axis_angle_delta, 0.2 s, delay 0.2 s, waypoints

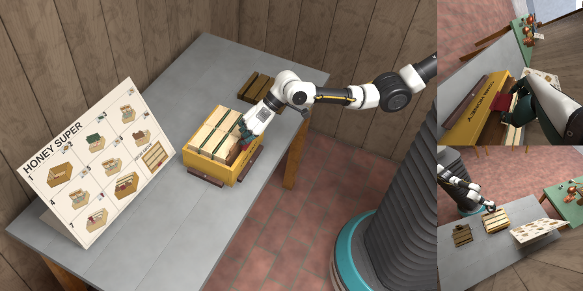R 695 -181 131, 40 -28 -87, 58 81 1, 26, tips 15 18 124, 16 73 125, 7 44 64, -10 41 57, -21 41 52. Base. Camera 898 726 1163, -8 -65 -76, -99 12 0

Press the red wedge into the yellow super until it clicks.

position: 0.0 0.0 0.4; rotation: -0.92 -0.29 -0.27 0.9; gripper: 1.2; thumb: 0.3 3.0 -0.7; index: 0.3 -2.8 -0.9; middle: 0.0 0.0 -0.1; ring: -0.1 0.2 -0.2; little: 0.0 0.0 -0.1
base: 0.0 0.0 0.0
